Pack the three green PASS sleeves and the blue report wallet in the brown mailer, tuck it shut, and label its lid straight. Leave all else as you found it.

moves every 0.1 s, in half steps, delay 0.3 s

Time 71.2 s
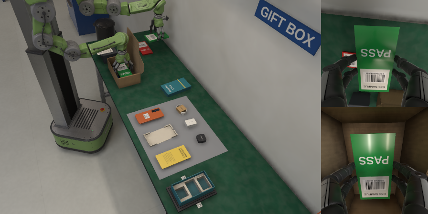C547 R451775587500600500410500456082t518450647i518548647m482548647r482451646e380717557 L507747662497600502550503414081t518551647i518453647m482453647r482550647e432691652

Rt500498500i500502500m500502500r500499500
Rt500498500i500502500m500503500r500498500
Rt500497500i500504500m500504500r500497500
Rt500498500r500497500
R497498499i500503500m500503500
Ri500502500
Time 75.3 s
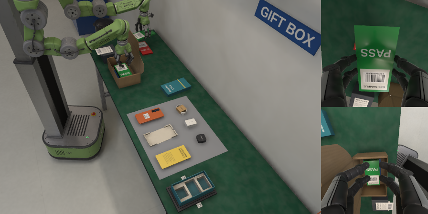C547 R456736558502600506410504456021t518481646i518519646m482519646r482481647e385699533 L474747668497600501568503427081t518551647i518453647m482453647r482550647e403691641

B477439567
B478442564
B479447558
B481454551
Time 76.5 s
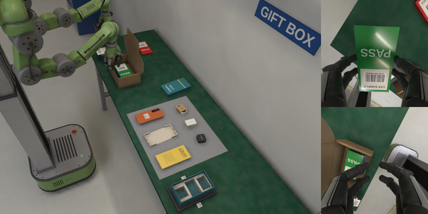C547 R442736551499600506436504424021t518481646i518519646m482519646r482481647e387699500 L414747659497600500592503461081t518551647i518453647m482453647r482550647e360691607

hold
hold
hold
hold
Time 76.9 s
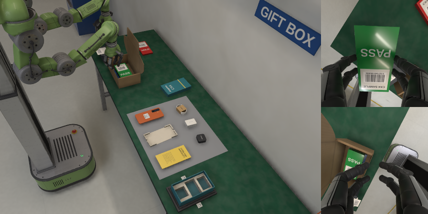C547 R442736552499600506436504424021t518481646i518519646m482519646r482481647e387699500 L414747660497600500592503461081t518551647i518453647m482453647r482550647e360691607

hold
R512492501503504501500 L503498483500494500500
R528484503503508503500 L509500461501488497500
R553474505507514506500 L518504434501478497500
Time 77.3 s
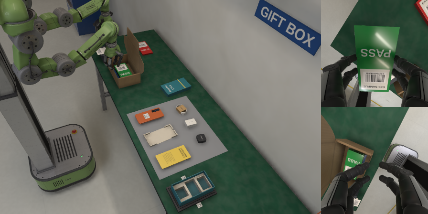C547 R442736551499600506436504424021t518481646i518519646m482519646r482481647e387699500 L414747660497600500592503461081t518551647i518453647m482453647r482550647e360691607

R574464508510520508500 L527506411501470497500
R588458510513522509500 L537506397500466496500
R594456512514524511500 L540508394500466496500
R594456512514524511500 L540508394499464498500
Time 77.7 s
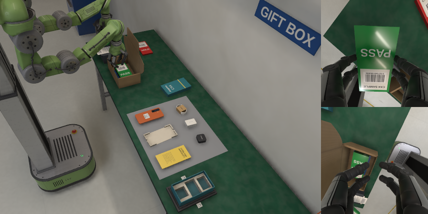C547 R453731554495599511428504431021t518481646i518519646m482519646r482481647e397695504 L419748647499600501597501476081t518551647i518453647m482453647r482550647e359695599

R594458512513524509500e583440513 L540508394499464498500
R588468510510522508500 L542506395501466497500
R578478508508520507500 L542504395501466497500
R557490505504514505500 L545504396500466500500
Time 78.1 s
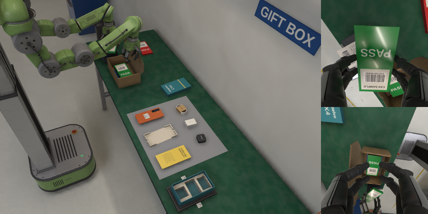C547 R474722558488597521417502444021t518481646i518519646m482519646r482481647e416684509 L428751624501600501600499503081t518551647i518453647m482453647r482550647e359701589

R537498503503508501500 L549502401498466501500
R516500501502504499500 L552504408497468499500
L551506419496472500500
L540502442496480500500
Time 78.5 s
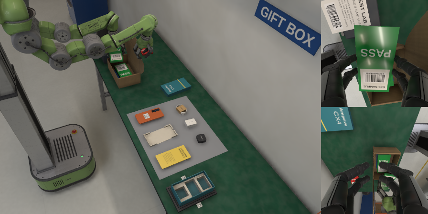C547 R487720560485596525412498453022t518481646i518519646m482519646r482481647e428676511 L439752602500600502596499528081t518551647i518453647m482453647r482550647e365702581

L525500462497488499500
L510500482499494498500
L503496497
hold
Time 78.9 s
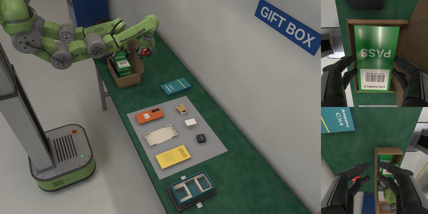C547 R488720560486596526411499454022t518481646i518519646m482519646r482481647e428676511 L449754588499600501590500543081t518551647i518453647m482453647r482550647e373701577

hold
hold
hold
R496498500 L496498500
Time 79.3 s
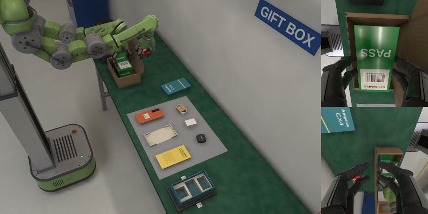C547 R488720560486596526411499454022t518481646i518519646m482519646r482481647e428676511 L450754588500600501590500544081t518551647i518453647m482453647r482550647e373701577

L495498502
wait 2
R495498498
hold
L498498496
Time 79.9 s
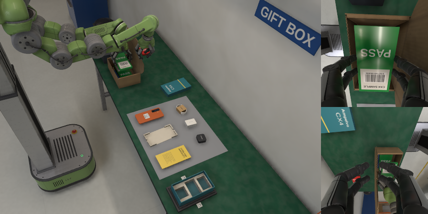C547 R488720560486596526411499454022t518481646i518519646m482519646r482481647e428676511 L449754588500600500590500544081t518551647i518453647m482453647r482550647e373701577

L502500495
L504510494498502501500
L505524491
L505540491
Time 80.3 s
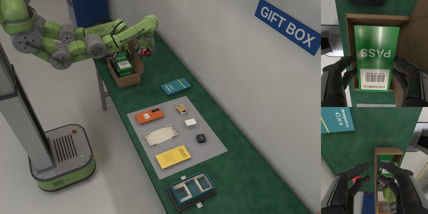C547 R487720560486596526411499454022t518481646i518519646m482519646r482481647e428676511 L449754588500600500590500544081t518551647i518453647m482453647r482550647e373701577

L502554495
L499554498
L497546499
L497532499
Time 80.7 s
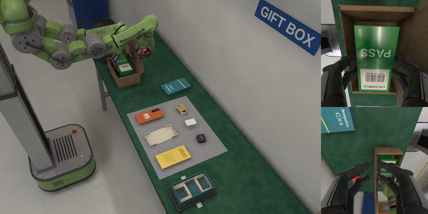C547 R487720560486596526411499454022t518481646i518519646m482519646r482481647e428676511 L451760586499600500590501543081t518551647i518453647m482453647r482550647e375702576

L497520499
L496510500t500496501i500507500m500507500r500490500
Lt500499500i500500501m500500501r500500501
Lt500501500i500499500m500499500r500501500
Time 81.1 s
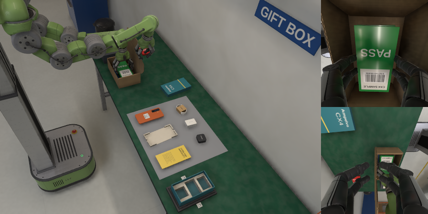C547 R487720560486596526411499454022t518481646i518519646m482519646r482481647e428676511 L451771586499600500590501543081t518551647i518453647m482453647r482550647e375705576

Lt500502500i500499500m500499500r500501500
Lt500502500i500498500m500498500r500502500
Lt500503500i500497500m500497500r500502500
Lt500503500i500496500m500496500r500504500
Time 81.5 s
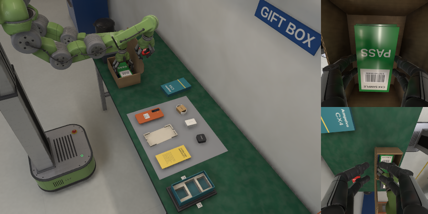C547 R487720560486596526411499454022t518481646i518519646m482519646r482481647e428676511 L451772586500600500590500543085t518553647i518452647m482451647r482552647e374706576

Li500496500m500496500r500502500
Lt500500499
Lt500499500r500499500
Lt500499500
Li500499499m500499499
hold
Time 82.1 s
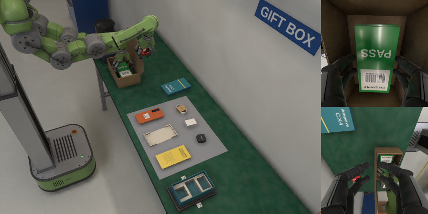C547 R487720560486596526411499454022t518481646i518519646m482519646r482481647e428676511 L451772586500600500590501543092t518555647i518446647m482446647r482555647e374706576

hold
L497484499
L497464499
L498438501
L495418504t500497500i500504500m500503500r500498500
L483408516497494499500t500491500i500509500m500509500r500492500
L469410529496488500500t500488500i500513500m500513500r500489500
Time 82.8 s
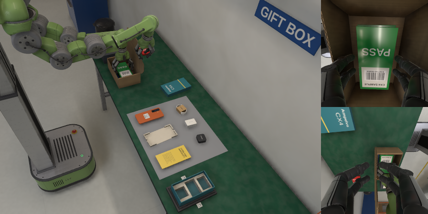C547 R487720560486596526411499454022t518481646i518519646m482519646r482481647e428676511 L451768586500600500590500543093t518555647i518446646m482445646r482554647e374705576

L456416549491482500500i500513500m500513500r500489500
L448420563488480499500t500495500i500512500m500512500r500489500
R496498502 L446422573488480497500t500497500i500512500m500512500r500488500
L452424579487482495500t500495500i500512500m500512500r500488500
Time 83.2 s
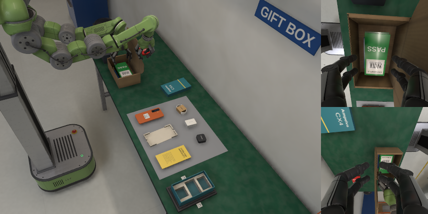C547 R487720559486596526411499454022t518481646i518519646m482519646r482481647e428676511 L447748590501600497587500549072t518544647i518456646m482455646r482546647e370700579

L469426582487486495500t500491500i500512500m500512500r500488500
L488428585486494493500t500488500i500512500m500512500r500488500
L517438585488504492500t500488500i500505500m500505500r500489500
L541456580488514492500t500487500i500505500m500505500r500494500
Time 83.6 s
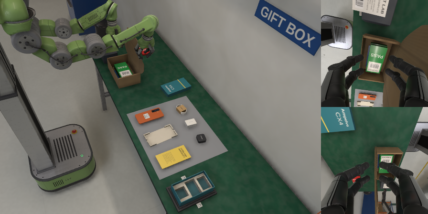C547 R487720560486596526411499454022t518481646i518519646m482519646r482481647e428676511 L437733604506599490580501559055t518540647i518469646m482468646r482534647e364696585

L556476574490524492500t500498499r500497499
L558492564492528493500t500496498i500510498m500510498r500491497
L545498545497522493500t500498500i500499500m500501500r500499500
L528500527499516494500t500494500i500503499m500504499r500496499
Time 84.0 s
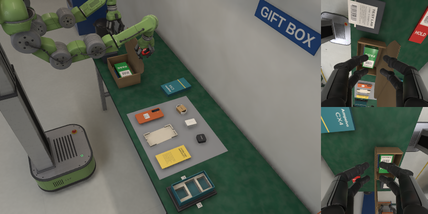C547 R487720560486596526411499454022t518481646i518519646m482519646r482481647e428676511 L440720622511597479582503557030t518525647i518478646m482478646r482521647e370684598

L509500511t500492498i500507497m500507497r500492497
Lt500499501i500499501m500498501r500502501
Li500496502
Lt500503501
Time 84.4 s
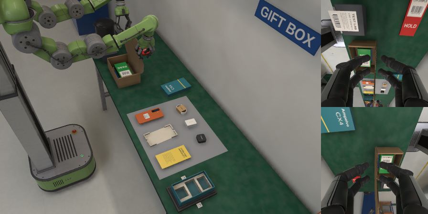C547 R488720560486596525411499454022t518481646i518519646m482519646r482481647e428676511 L451720633510596472591502541020t518519646i518483645m482484646r482516645e380675608

L499500498
hold
R497502497t500501500i500497499m500497499r500503499 L498504496t500499500i500501500m500501500r500499500
R494510496500502500500t500505498i500491497m500491497r500510497 L498512495
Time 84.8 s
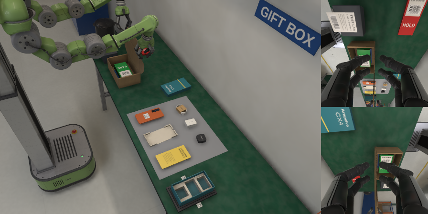C547 R487720560486596526411499454022t518481646i518519646m482519646r482481647e428676511 L451720633511596473591501542022t518519647i518482647m482482647r482518647e380676608

R493524494t500504500i500496500m500496500r500504500 L500524491t500496500i500504500m500504500r500496500
R491538495500502500500t500501500i500498500m500499500r500502500 L503536488t500498500i500503499m500503499r500497499
R490544498500504500500t500505499i500493498m500493498r500507498 L503542488t500494498i500510497m500510497r500490497
R492540502t500499501i500501501m500501501r500499501 L503542488t500499500i500501500m500501500r500499500
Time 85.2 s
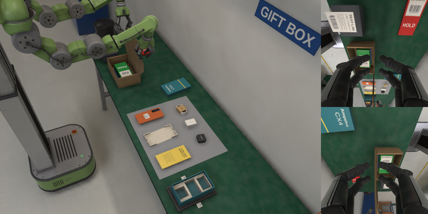C547 R487722560486596526411499455014t518484645i518514645m482514645r482486645e427679511 L451722632511596473591501542020t518518646i518482647m482482647r482518647e380678608

R493532503t500502499i500497499m500496499r500504499 L501532488t500497499i500505499m500505499r500495499
R494520505t500499501i500502502m500502502r500498502 L498520492t500501501i500499501m500499501r500501501
R495510502t500503501i500498501m500498501r500502501 L498510495t500497501i500503501m500503501r500497501
Rr500502501
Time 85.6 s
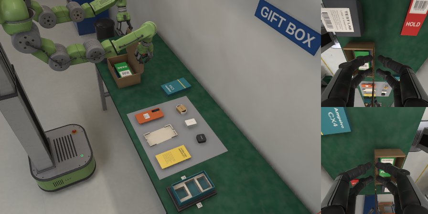C547 R486731560486596526410499456009t518486646i518511645m482511645r482489645e425684510 L453731630511596473591502542010t518514646i518488646m482488645r482512645e380683606

R497500497t500504500i500496500m500496500r500504500 Lt500496501i500504501m500504501r500496501
Rt500505500i500496500m500496500r500505500 L497498499t500495500i500505500m500505500r500495500
Rt500505500i500496500m500496500r500505500 Lt500494500i500506500m500505500r500495500
Rt500504500i500501500m500501500r500499500 Lt500498499i500503499m500503499r500497499
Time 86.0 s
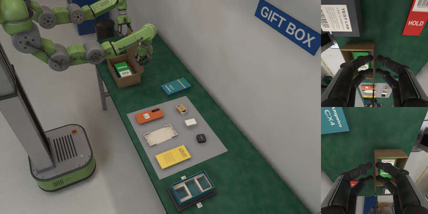C547 R485733561486596526410499456005t518489647i518510646m482510646r482490646e425685510 L453733629511596473591501542006t518511647i518490647m482490647r482510647e380684606

R495500498500506500500t500503498i500493497m500493497r500507496 L495500498499496498500t500494497i500510495m500510495r500490495
R492500497502514499500t500508496i500485493m500486493r500515493 L491500495501488497500t500489494i500517491m500518491r500483491
R484498494501526497500t500512493i500479489m500480489r500520489 L485498491501474497500t500486493i500520489m500521489r500480489
R479498492501538497500i500482490m500481490r500519490 L481498487501462497500m500520489
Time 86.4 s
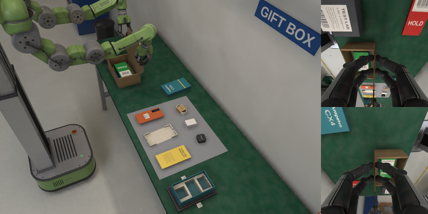C547 R485733560487596526410499457001t518493647i518509647m482509647r482492647e425686510 L453733629511596473591501542000t518508647i518492647m482492647r482508647e380684606

R474498492503546497500i500483491r500518491 L477498484501454497500i500518490
R471498494503550497500 L476498482500450496500
R470498496503552497500 L477498480500448496500
R471498498503552497500 L479500479500446496500
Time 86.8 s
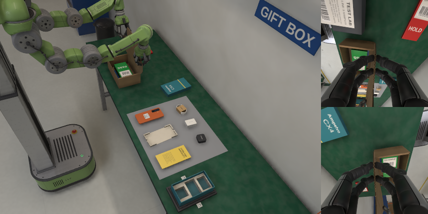C547 R483733559495596529402501479000t518493646i518506645m482507646r482494646e417694507 L450734628519596477579499561000t518508646i518494646m482493646r482507646e373694601

R471500500505552498500 L481502478499446494500
R472502502507554497500 L482502475498448492500
R471502504506554495500 L484502474497448493500
R470502507506552495500 L485502472497448493500
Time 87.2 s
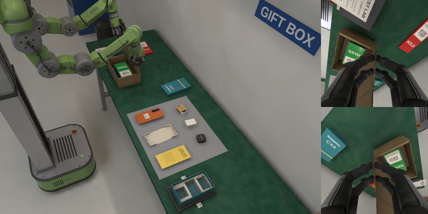C547 R477733559510595530402504517000t518492646i518506645m482507646r482494646e407704504 L446734624530595488549495587000t518508646i518494646m482493646r482507646e364704594

R470504507510552493500 L487504471498450490500
R470506507512552492500 L486506469498450486500
R469508505514550492500 L486508469499450483500
R469510505515548489500 L485510467498452481500
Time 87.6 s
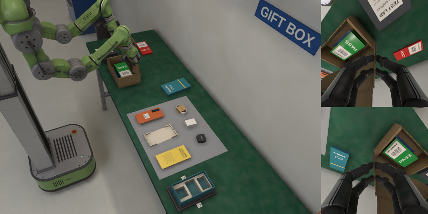C547 R472734560525592529417506555000t518493646i518506645m482507646r482494646e397712503 L443734620538592501510495599000t518508646i518494646m482494646r482507646e357712587

R467514504519544485500 L483516468500456476500
R465520501523540478500 L479522468502462471500
R463530495524530471500 L473532470506472464500
R462536489523518463500e453528464 L468540473511484457500i500518491m500518491e373528459
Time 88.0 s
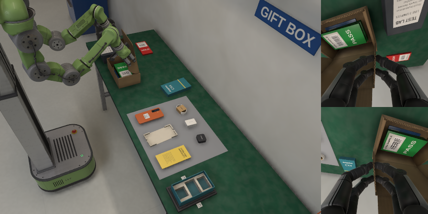C547 R466736561540588526439504579000t518493646i518506645m482507646r482494646e389717501 L441736615546588514477496597000t518507646i518494646m482494646r482507646e350718581

R465544485523510459500e413536415 L467548476517492455500
R467550485525502453500 L469552479519498454500
R471550485523500454500 L471554485519500456500
R479548488520500458500t500512494i500486493m500483491r500515492 L477554488518500459500t500488494i500516492m500517492r500482491
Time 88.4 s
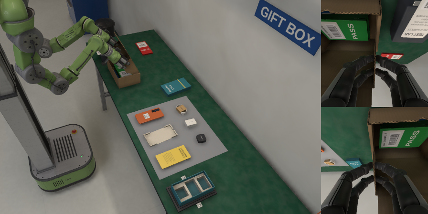C547 R458742560565570528460500592000t518493646i518506645m482507646r482494646e368728485 L435742609565569532455501589000t518507646i518494646m482494646r482507646e322727570

R483540492515500467500t500505498i500493497m500492497r500507497 L484546490515502467500t500495498i500507497m500508497r500492497
R489530494510498478500t500499500i500501500m500499500r500499500 L490536492512502477500t500501500i500499500m500501500r500501500
R495516498506498489500t500499500m500501500r500499500 L495522494507502486500t500501500m500499500r500501500
R497506499t500499500i500502500m500502500r500499500 Lt500501500i500498500m500498500r500501500
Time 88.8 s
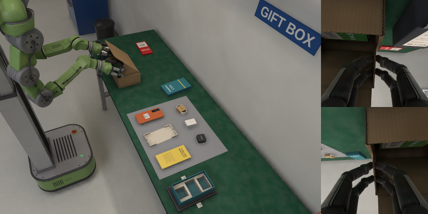C547 R453752557583541537460498592000t518492646i518506645m482508646r482494646e357730470 L430751607581541541454503589000t518507646i518494646m482493646r482507646e302729566

Rt500499500i500502500m500502500r500499500 Lt500501499m500498499r500501499
Rt500497499i500504500m500504500r500497499 Lt500503499i500496500m500496499r500503499
Rt500493499i500507500m500506500r500491499 Lt500508499i500492500m500492500r500507499
Ri500507501m500506500r500492500 Lt500508500r500508500
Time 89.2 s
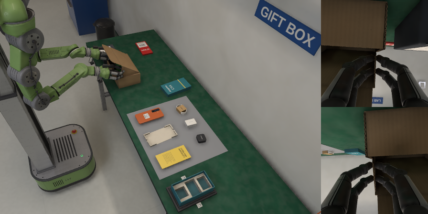C547 R452754557586533539459497591002t518489647i518508646m482510646r482491647e356730468 L429754606585532542455504589002t518510647i518492646m482492647r482510647e300729566

Rt500497501r500495501 L499502498r500504500
R502500499i500503501 L501502497t500500501i500497500
Lt500498500m500499500
Lm500499500
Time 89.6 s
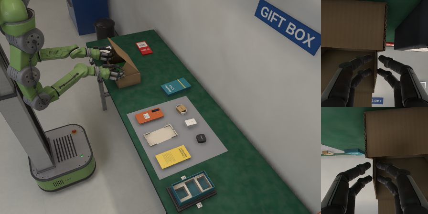C547 R452754557586533539459497591016t518483646i518515646m482515646r482484646e356730468 L429754606585532541455503589018t518519646i518485646m482485646r482517646e300729566

hold
hold
R491492495 L492494497499500503500
R483484492499500503500 L483486492500500504500
R475472485497502508500 L475474485502502508500
